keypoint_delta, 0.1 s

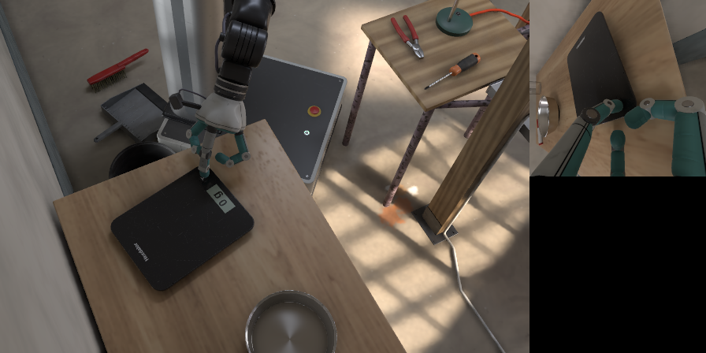R -79 968 573, -28 70 -65, 28 71 64, 9, tips 0 0 146, 16 9 109, -16 9 109. Camera 1000, 3 86 50, 100 -3 0

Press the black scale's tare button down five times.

R499503499500501500503506506t500500500i500500500m500500500
